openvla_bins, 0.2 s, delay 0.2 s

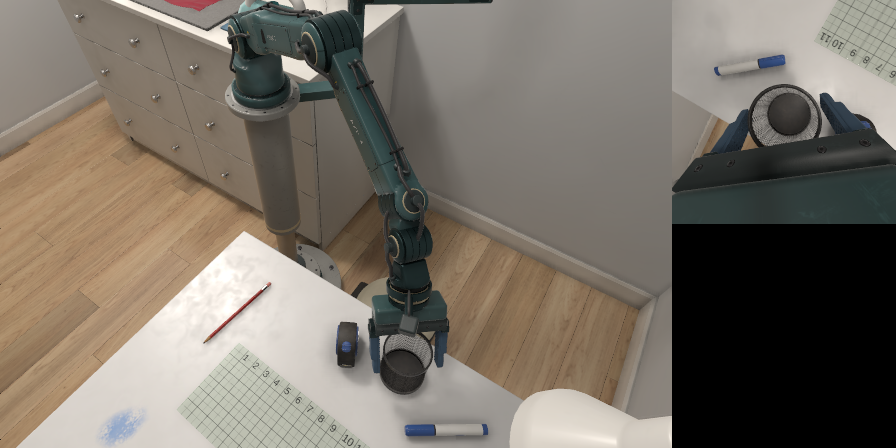R 119 229 728, 5 92 39, -100 7 -5, 95. Camera 789, -1 -63 -78

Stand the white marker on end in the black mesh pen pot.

128 128 128 128 128 128 206
